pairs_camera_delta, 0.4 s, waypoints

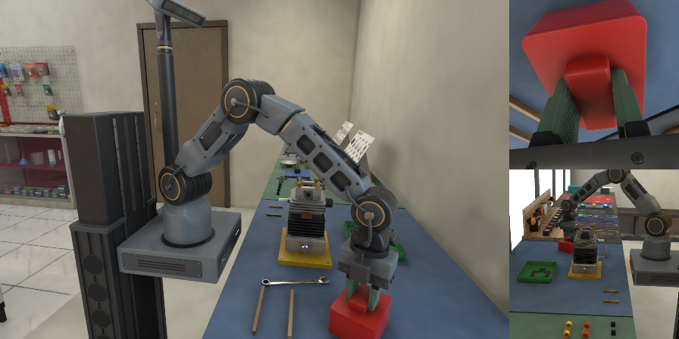R 217 254 558, -2 97 25, 77 17 -61, 31. Base. Camera 456, 1 -97 -25

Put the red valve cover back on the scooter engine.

position x=-27 y=-148 z=-16 rotation rx=-0.1 ry=-2.1 rz=-0.7 grip=-31 | base forward=+0 left=+0 turn_left=+0.0
